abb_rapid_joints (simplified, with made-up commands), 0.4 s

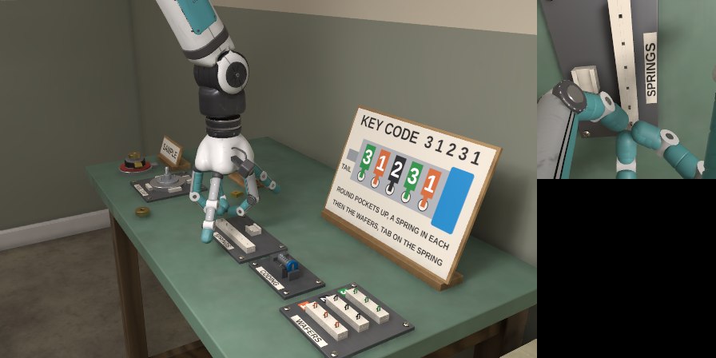R joints -6 60 89 0 30 -107, 626 61 38, 1 0 -100, -39 92 0, 8, tips 0 -11 132, 111 -36 131, 7 9 133, -8 10 133, -113 -37 129. Torso joints 807. Base. Camera 173 -657 426, 57 74 -36, 80 -61 0
MoveAbsJ [-6.0,59.7,89.5,0.2,30.3,-107.4], v10, fine, tool0;
g_MoveTo 7.8;
Set_thumb [0.0,-11.4,132.2];
Set_index [111.1,-36.2,130.8];
Set_middle [7.4,9.3,132.8];
Set_ring [-7.5,9.7,132.7];
Set_little [-112.9,-36.9,129.0];
Set_torso [806.5];
Set_base [0.0,0.0,0.0];

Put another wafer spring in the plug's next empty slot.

MoveAbsJ [-6.0,61.3,88.4,0.0,30.0,-111.7], v30, fine, tool0;
g_MoveTo 7.3;
Set_thumb [0.0,-11.6,132.4];
Set_index [112.5,-37.2,129.3];
Set_middle [6.8,9.7,132.8];
Set_ring [-6.6,9.2,132.9];
Set_little [-113.2,-37.1,128.8];
Set_base [-0.1,0.1,0.0];
